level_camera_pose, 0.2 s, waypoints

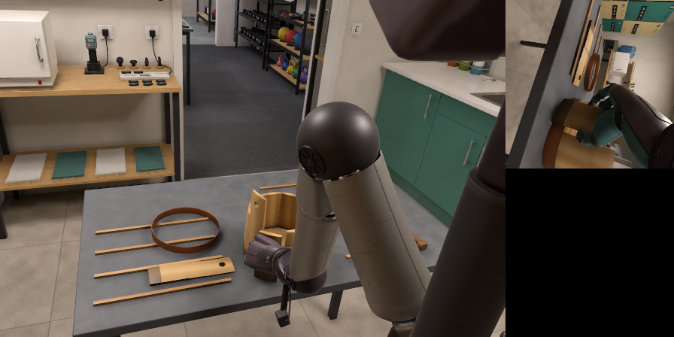R 80 651 763, 26 58 78, -95 -1 32, 36, tips 16 12 125, 16 81 126, 6 45 62, -10 43 56, -22 42 51. Base. Camera 729, 3 47 88, 100 -7 0
R520663441526558578405499532036t500500500i500500500m500500500r500500500l500500500 B500500500

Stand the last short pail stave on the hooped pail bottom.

R520663441526558577405499532020t501513499i501488499m500499501
